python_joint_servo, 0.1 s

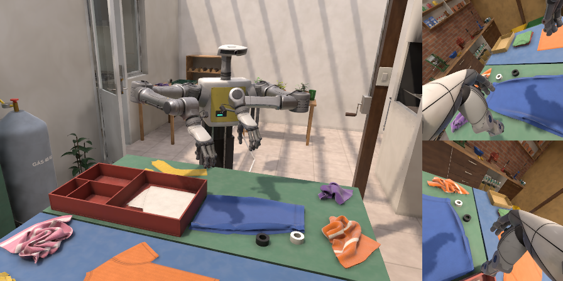R joints 83 70 -78 80 -85 52 -171, 726 -289 1102, 0 0 -100, 94 34 0, 74, tips 11 6 134, 25 96 136, 7 96 135, -12 97 131. L joints 89 27 -72 114 60 -110 118, 590 -58 1104, -1 0 -100, -94 -33 1, 74, tips 11 -6 134, 25 -96 136, 7 -96 135, -11 -96 131. Torso joints 750. Base. Camera 1813 -550 1595, -91 24 -34, 25 97 2
right.servo_j([1.456, 1.227, -1.360, 1.394, -1.487, 0.902, -2.986])
right.gripper.move(0.074)
right.move_thumb(0.011, 0.006, 0.134)
right.move_index(0.025, 0.096, 0.136)
right.move_middle(0.007, 0.096, 0.135)
right.move_ring(-0.012, 0.097, 0.131)
left.servo_j([1.556, 0.469, -1.252, 1.982, 1.053, -1.912, 2.055])
left.gripper.move(0.074)
left.move_thumb(0.011, -0.006, 0.134)
left.move_index(0.025, -0.096, 0.136)
left.move_middle(0.007, -0.096, 0.135)
left.move_ring(-0.011, -0.096, 0.131)
torso.move(0.750)
base.move(0.000, 0.000, 0.000)

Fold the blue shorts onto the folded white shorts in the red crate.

right.servo_j([1.457, 1.225, -1.361, 1.392, -1.488, 0.901, -2.986])
right.move_thumb(0.012, 0.006, 0.134)
right.move_middle(0.007, 0.095, 0.135)
left.servo_j([1.555, 0.470, -1.252, 1.980, 1.052, -1.911, 2.054])
left.move_thumb(0.012, -0.006, 0.134)
left.move_ring(-0.011, -0.097, 0.131)
base.move(-0.012, -0.033, 0.088)
